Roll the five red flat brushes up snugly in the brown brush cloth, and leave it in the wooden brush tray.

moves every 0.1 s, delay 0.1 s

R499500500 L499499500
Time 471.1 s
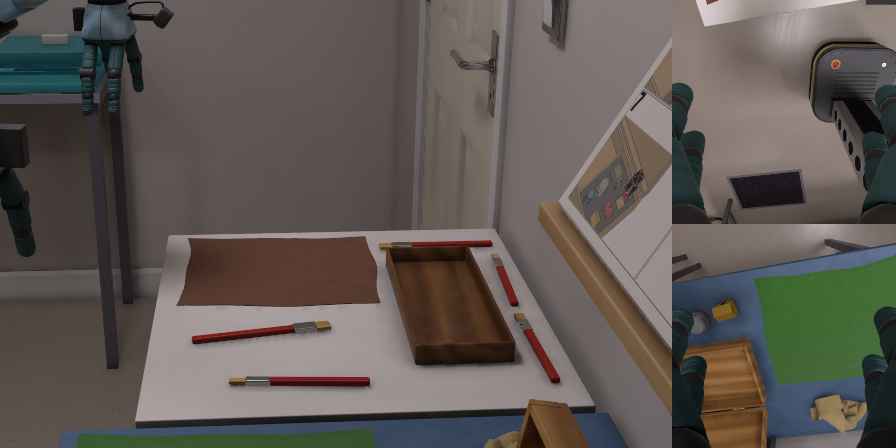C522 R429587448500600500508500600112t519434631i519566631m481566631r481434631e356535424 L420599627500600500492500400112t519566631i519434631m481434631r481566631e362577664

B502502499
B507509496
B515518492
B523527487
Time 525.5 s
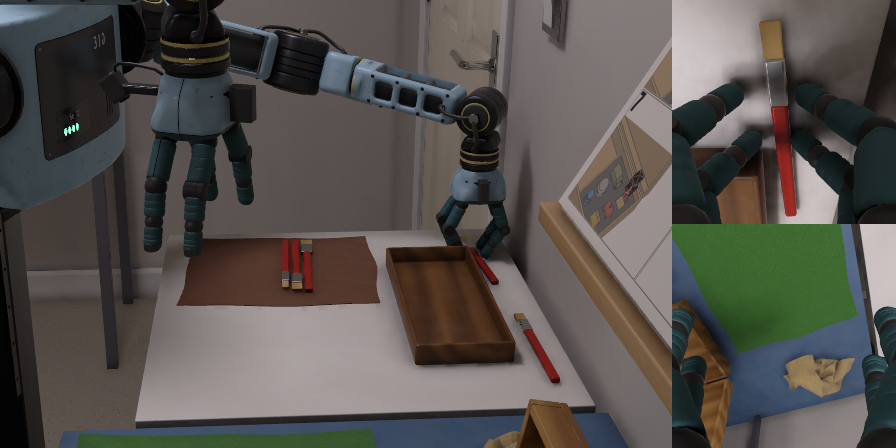C522 R470587482500600500527500596112t519434631i519566631m481566631r481434631e394534472 L556665647501600500600499508031t519514632i519466631m481477631r481513631e484596670

Lt500494500m500506500r500494500
Lt500494500m500506500r500495500
Lt500496499i500501500m500502499r500498499
Lt500497498i500507500m500507498r500493497
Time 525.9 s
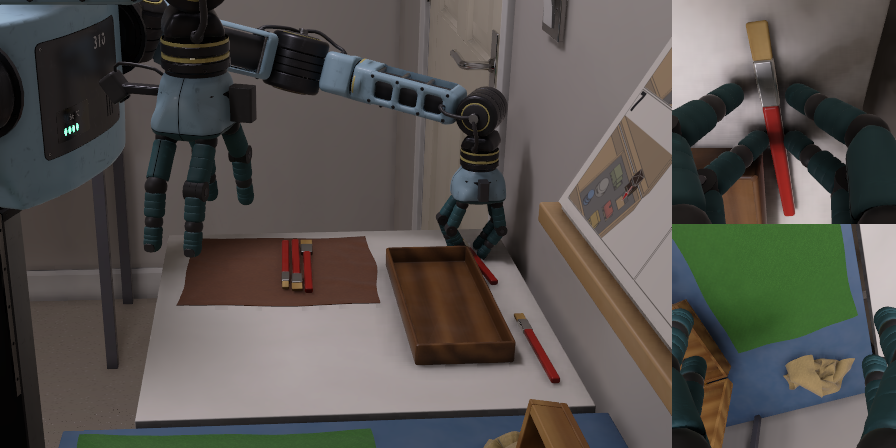C522 R470587482500600500527500596112t519434631i519566631m481566631r481434631e394534472 L556664647501600500600499508026t519508632i519466631m481481632r481508632e484596670

Lt500495496i500513498m500512495r500488494
Lt500493496i500516497m500516494r500484492
hold
Li500507498
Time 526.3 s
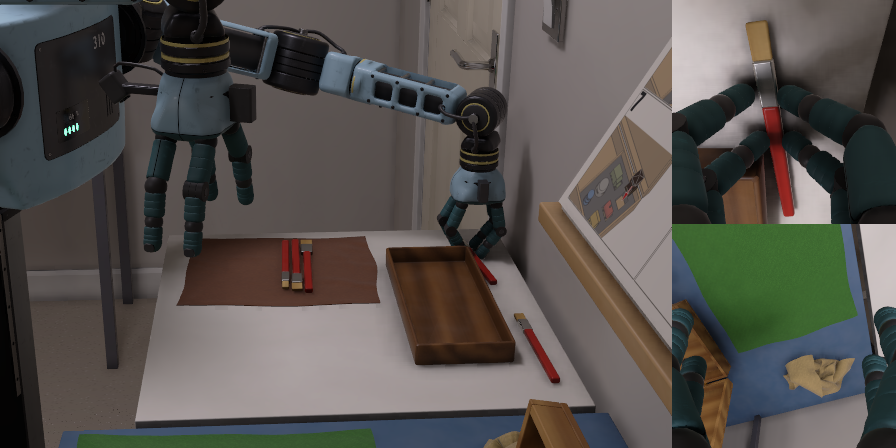C522 R470587482500600500527500596112t519434631i519566631m481566631r481434631e394534472 L556665647500600500600500508010t519502629i519476630m481483631r481506631e484597670

Li500505499
Lr500486493
hold
hold
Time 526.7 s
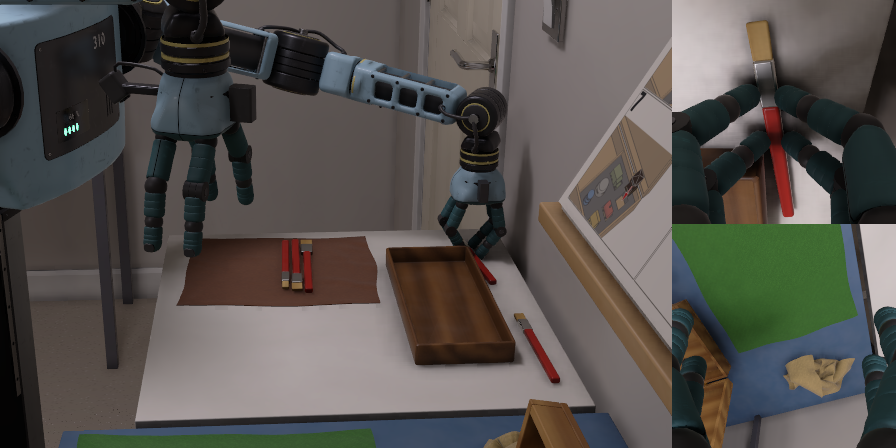C522 R470587482500600500527500596112t519434631i519566631m481566631r481434631e394534472 L556665647500600500600500508008t519502628i519477630m481483631r481506631e484597670

L499497501
L499492501
L499482501
L496471500t500497499m500516494
L483462498
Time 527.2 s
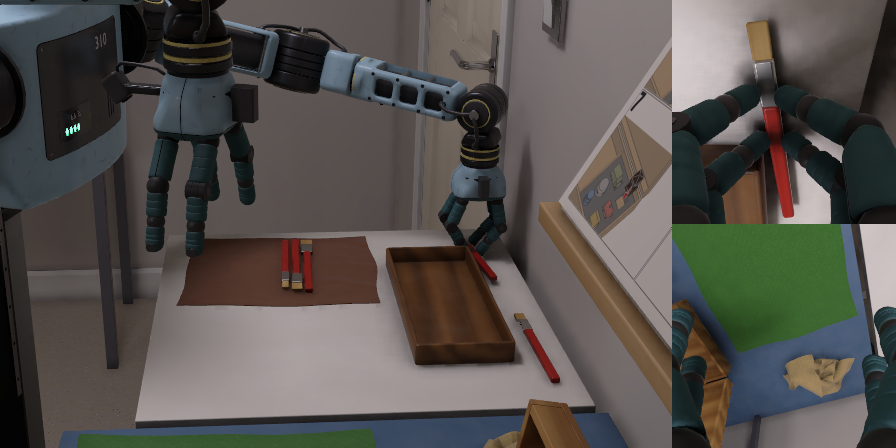C522 R470587482500600500527500596112t519434631i519566631m481566631r481434631e394535472 L556663647500600500600500508008t519501628i519477630m481483631r481506631e484596671

L468459497
L449468495t500498499m500515495
L435480494500501501500i500502499
L426490493
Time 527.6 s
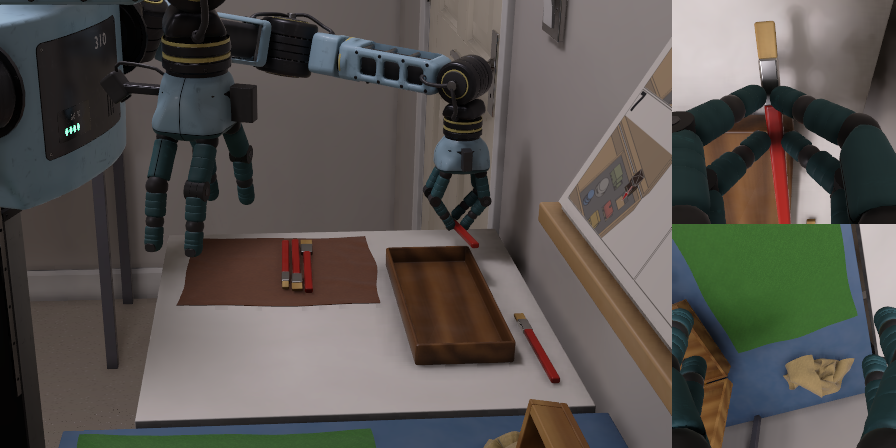C522 R470587482500600500527500596112t519434631i519566631m481566631r481434631e394535472 L547651646501600500600499508002t519499627i519481629m481483631r481506631e479592680

L422496492m500515494
L420498492500501502500
L420500492
L420500492499502502500
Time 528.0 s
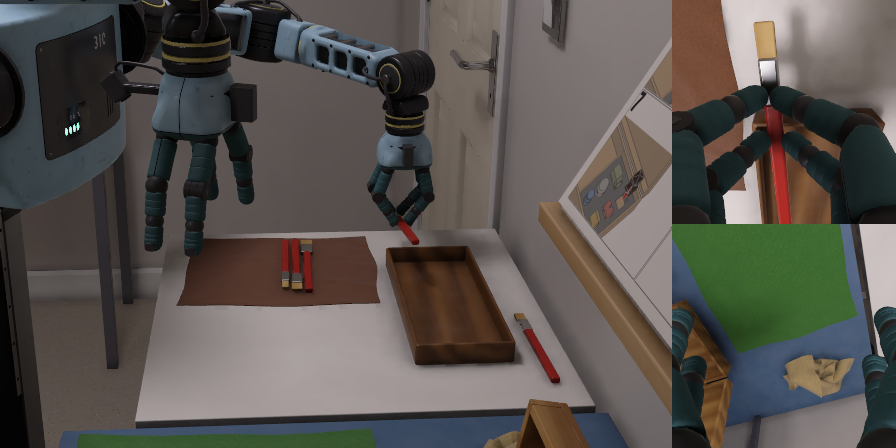C522 R470587483500600500527500596112t519434631i519566631m481566631r481434631e394534472 L524649643502600501600498507000t519499627i519482628m481483631r481506631e468589693

L421501492
L424502492
L430504492
L440511493
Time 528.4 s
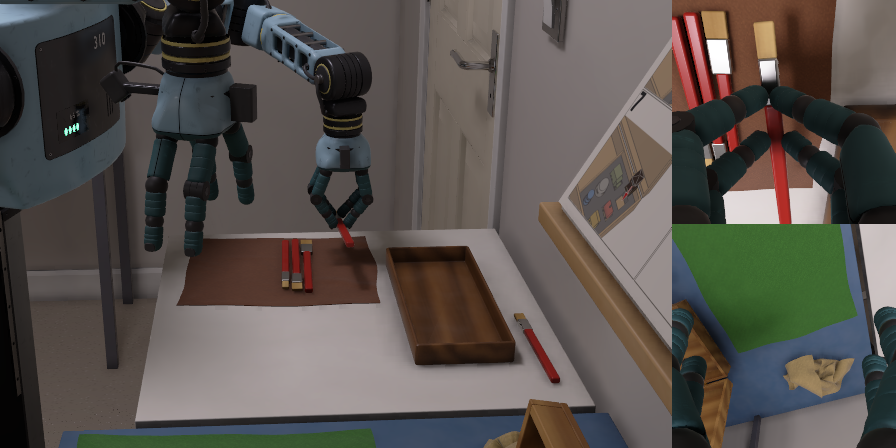C522 R470587483500600500527500596112t519434631i519566631m481566631r481434631e394534472 L501650641501600500600499506000t519499627i519482628m481483631r481506631e457583701

L452518495
L466525497500501501500
L479527498500501501500
L489525499
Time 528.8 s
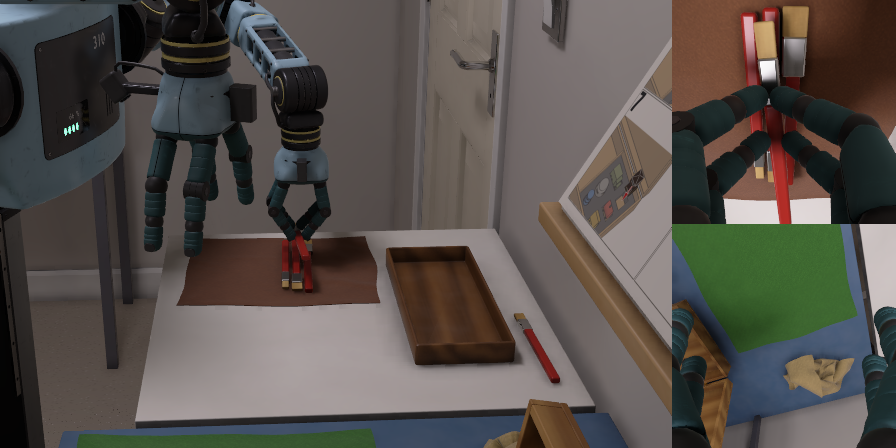C522 R470587482500600500527500596112t519434631i519566631m481566631r481434631e394534473 L487655639501600500600499505000t519499627i519482628m481483631r481506631e452580704

L495520499
L497513500
hold
hold
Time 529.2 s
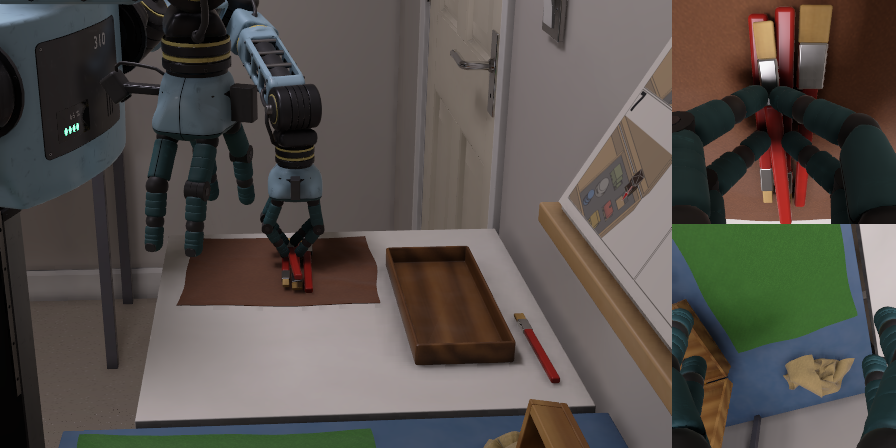C522 R470587482500600500527500596112t519434631i519566631m481566631r481434631e394534473 L485661639500600500600500505000t519499627i519482628m481483631r481506631e453582704

hold
hold
Lm500511496r500489495
Lm500504499r500496499
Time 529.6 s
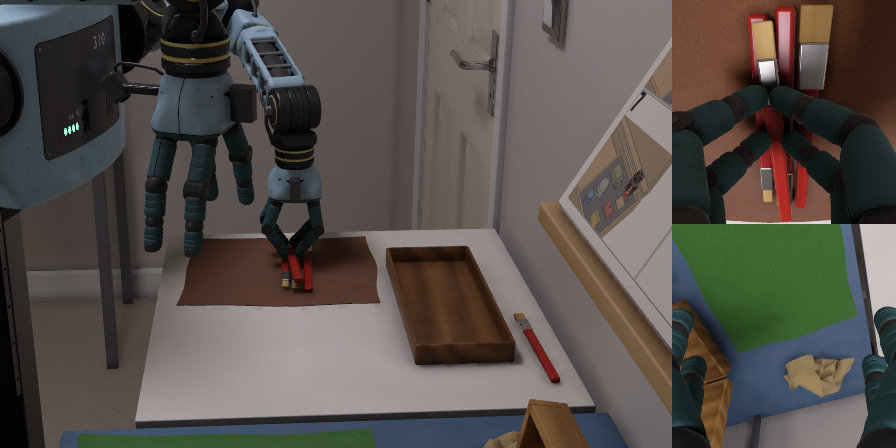C522 R470587482500600500527500596112t519434631i519566631m481566631r481434631e394534472 L485661639500600501600500505000t519499627i519482628m481483631r481506631e453583704

Lt500501500i500499500m500499500r500501500
Lt500503500i500497500m500496500r500504500
Lt500506501i500494501m500494500r500506500
Lt500527503i500480502m500483500r500523500
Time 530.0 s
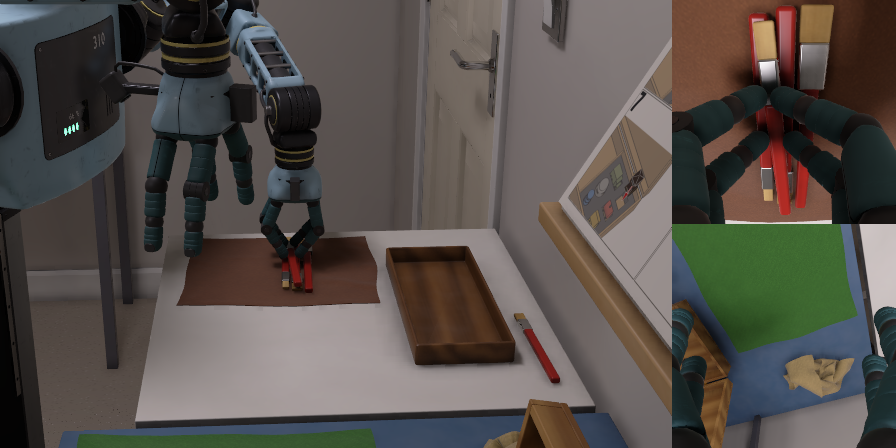C522 R470587482500600500527500596112t519434631i519566631m481566631r481434631e394534472 L485661639500600500600500505003t519500627i519481628m481481631r481508631e453583704

Lt500532503i500482502m500487500r500520500
Lt500531502i500489502m500494500r500515500
Lt500510501i500499501m500502500
Lt500499501i500505501r500501500
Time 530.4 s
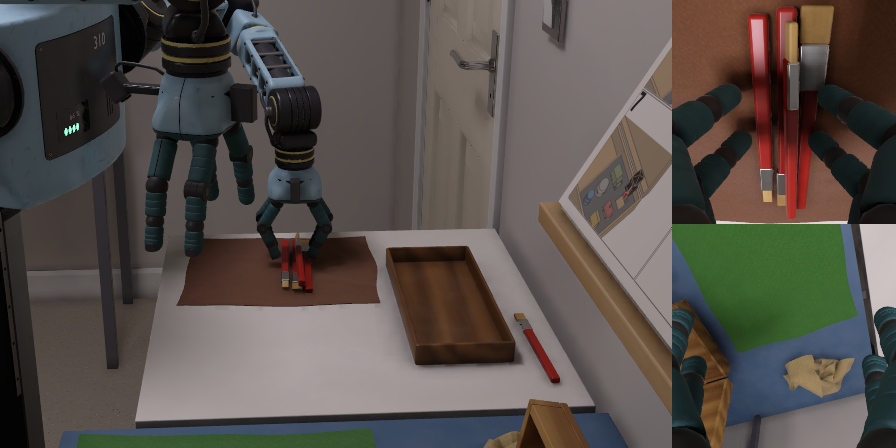C522 R470587482500600500527500596112t519434631i519566631m481566631r481434631e394534473 L485662639500600500600500505051t519532630i519465630m481469631r481527631e453583704

Lt500494501i500508501
Li500506500
hold
hold
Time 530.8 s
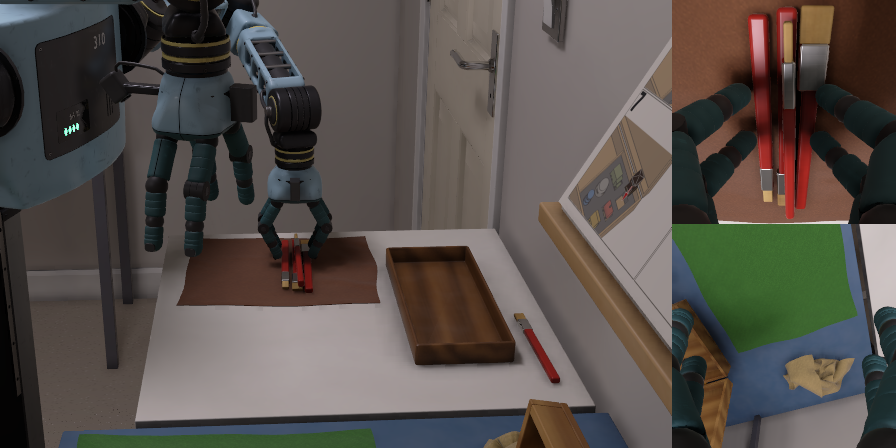C522 R470587482500600500527500596112t519434631i519566631m481566631r481434631e394534473 L485662639500600500600500505039t519527631i519472631m481472631r481527631e453583704

L499498500
L499490500
L500479500
L500466500
L499457500
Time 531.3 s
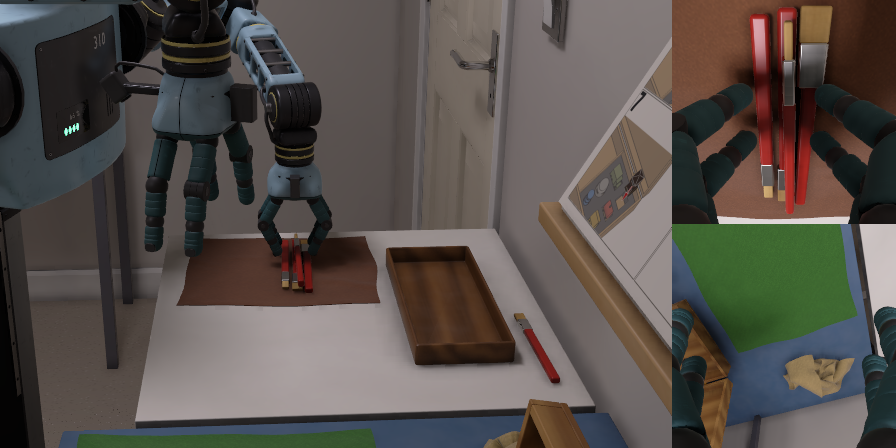C522 R470587482500600500527500596112t519434631i519566631m481566631r481434631e394534473 L485659639500600500600500505039t519527631i519472631m481472631r481527631e452582704

L499457500
L499462500
L499474500
hold
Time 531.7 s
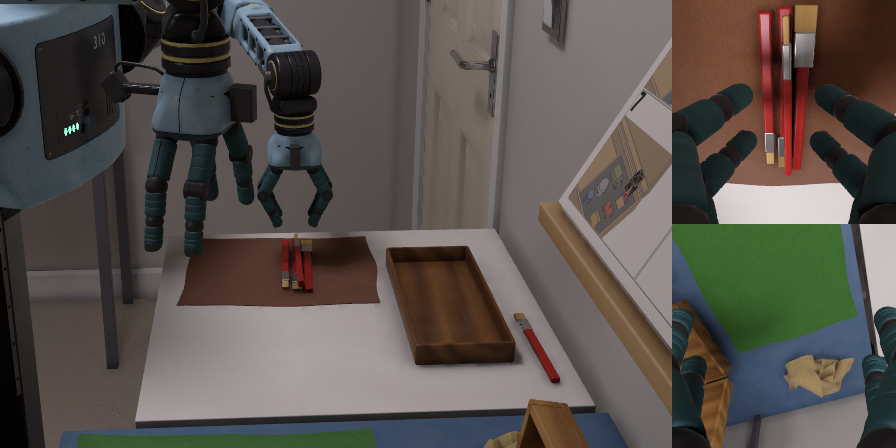C522 R470587482500600500527500596112t519434631i519566631m481566631r481434631e394534473 L485647639500600500600500505039t519527631i519472631m481472631r481527631e450577705

hold
hold
hold
hold
B500500503
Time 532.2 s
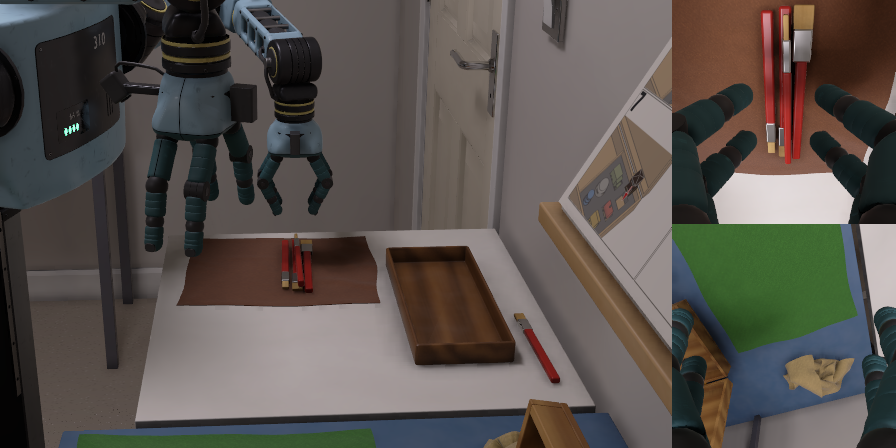C522 R470587482500600500527500596112t519434631i519566631m481566631r481434631e394534473 L485643639500600500600500505039t519527631i519472631m481472631r481527631e450577705

B500500511
B500500524
B500500537
B500500548
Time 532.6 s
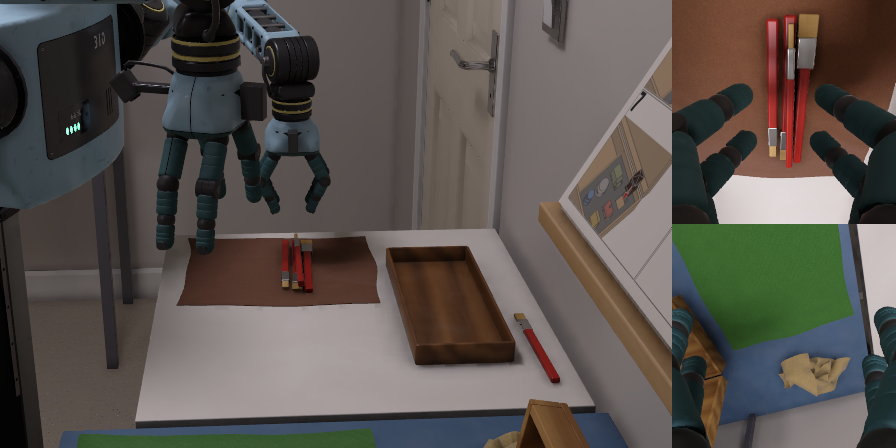C522 R473587485500600500524500597112t519434631i519566631m481566631r481434631e398534473 L483643641500600500600500508039t519527631i519472631m481472631r481527631e446577707

B500500558
B500500567
B500500574
B500500578
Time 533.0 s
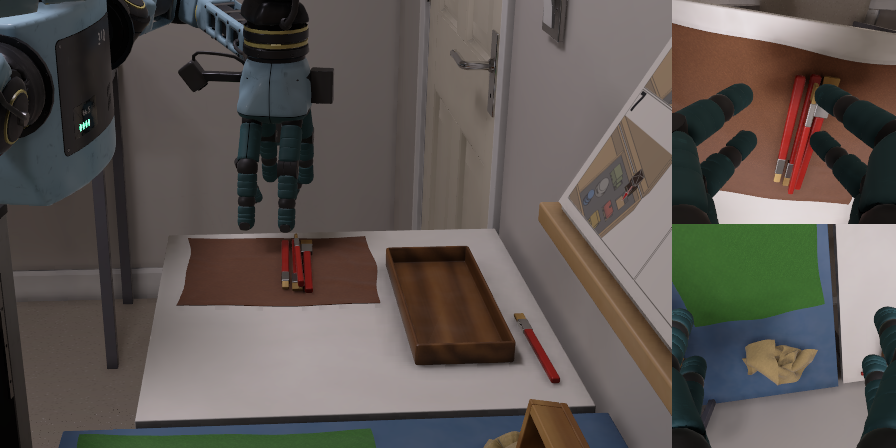C522 R489587499500600500508500600112t519434631i519566631m481566631r481434631e416534475 L474643655500600500597500524039t519527631i519472631m481472631r481527631e427577714

B500500581
B500500581
B500500579
B500500575
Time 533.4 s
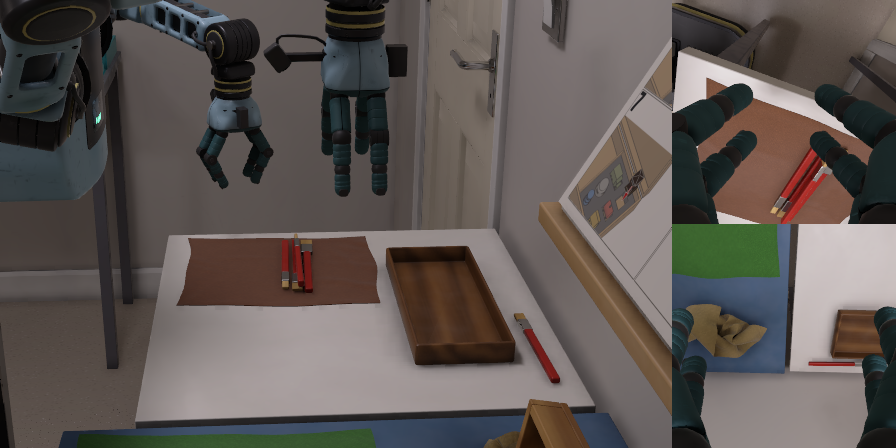C522 R507587524500600500485500599112t519434631i519566631m481566631r481434631e442534483 L457643672500600500589500545039t519527631i519472631m481472631r481527631e397577719

B500500569
B500500561
B500500551
B500500539
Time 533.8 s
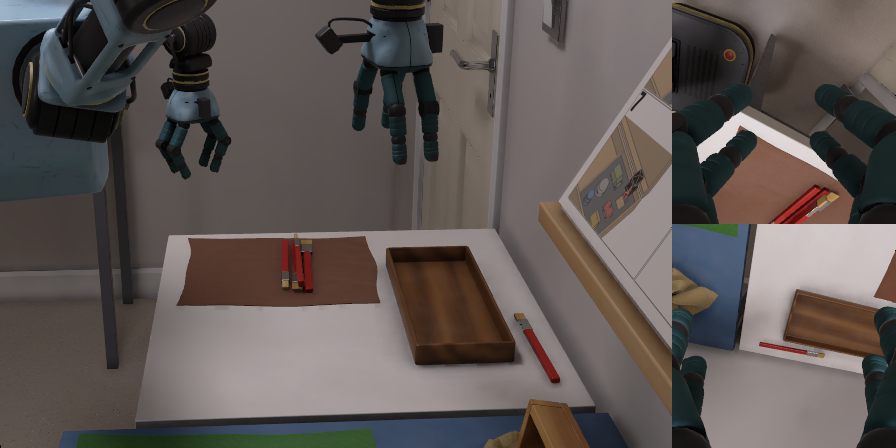C522 R518587548500600500466500594112t519434631i519566631m481566631r481434631e462534495 L439643683500600500578500562039t519527631i519472631m481472631r481527631e371577717

B500500527
B500500514
hold
hold
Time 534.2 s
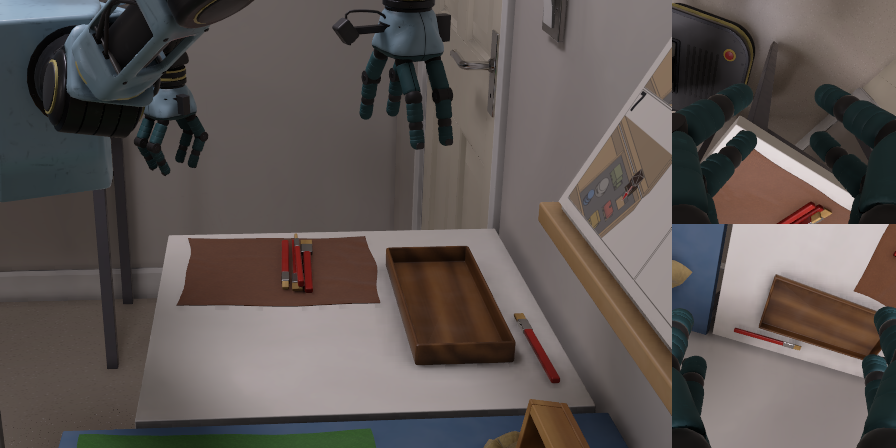C522 R521587559500600500458500591112t519434631i519566631m481566631r481434631e470534502 L430644687500600500573500569039t519527631i519472631m481472631r481527631e360577715

hold
hold
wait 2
R501499496501501500500
R504500489503502499500
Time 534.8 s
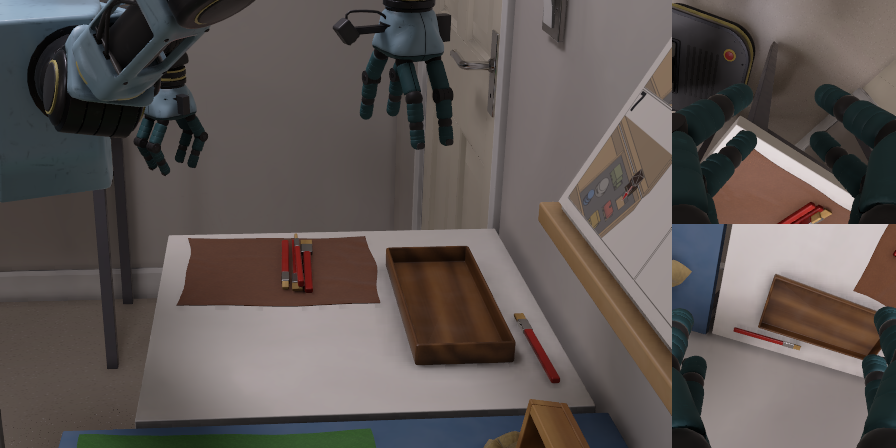C522 R521587559500600500458500591112t519434631i519566631m481566631r481434631e469534502 L431643687500600500573500569039t519527631i519472631m481472631r481527631e360577715

R510500479505505498500
R515503469508507496500
R520507460512509496500e489532469
R522516455515510496500e488544464
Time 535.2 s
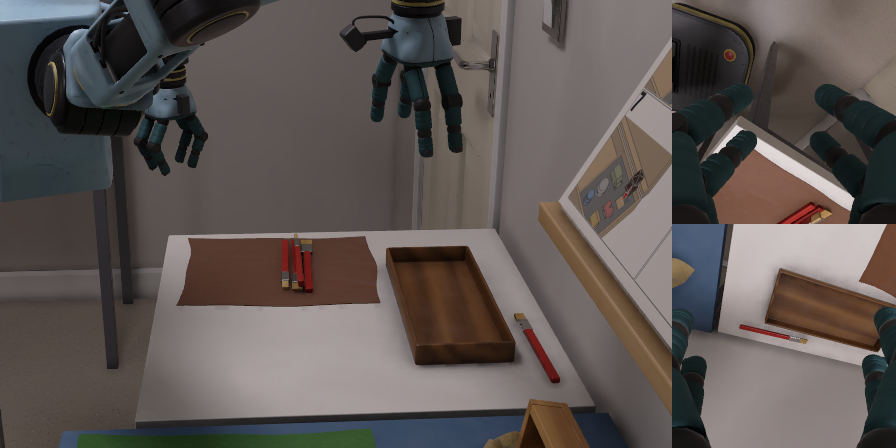C522 R524588553502600506462496593112t519434631i519566631m481566631r481434631e468538498 L431644687500600500573500569039t519527631i519472631m481472631r481527631e360577715

R523527455517510497500
R523539464519508497500
R524551481520504498500
R523560507521499499500e514589492
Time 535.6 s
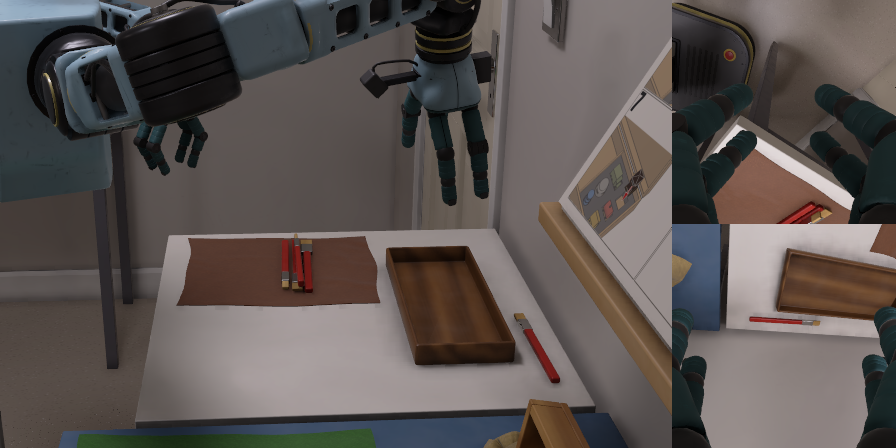C522 R532595540507597524472479594112t519434631i519566631m481566631r481434631e465554486 L431643687500600500573500569039t519527631i519472631m481472631r481527631e360577715

R522564536520493499500e524589509
R518563566517485499500e536587528
R513557594513475496500e546577547
R505549613505462492500e553560563
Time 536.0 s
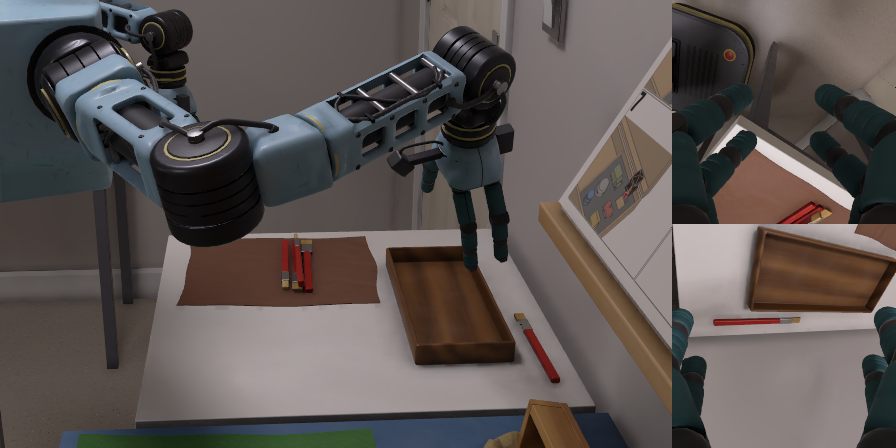C522 R539615549504589544465460585112t519434631i519566631m481566631r481434631e471581486 L431643687500600500573500569039t519527631i519472631m481472631r481527631e360577715

R496542614496450487500e554538572
R489535598487442483500e549517571
R487529575480439481500e542500565
R489523551477441481500e535489558
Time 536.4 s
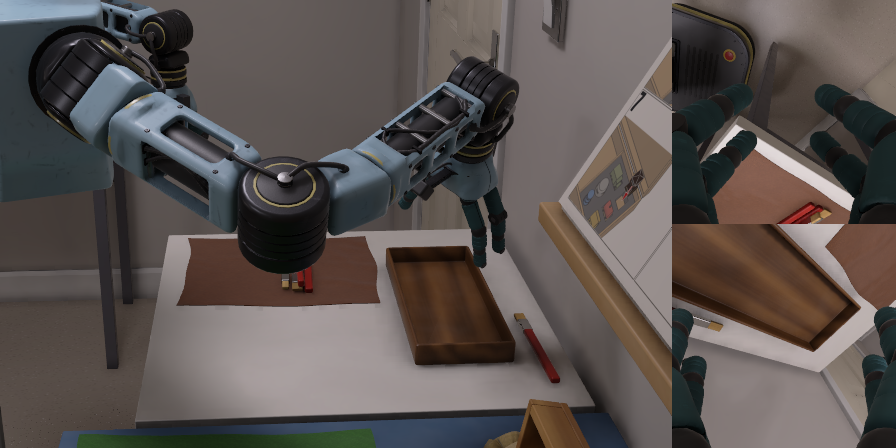C522 R538629582492591540424468557112t519434631i519566631m481566631r481434631e487597506 L431643687500600500573500569039t519527631i519472631m481472631r481527631e360577715

R493517533476446482500e527484548
R498510520477454485500e520483540
R500505512480463488500e515483532
R502502506484474491500e511485524
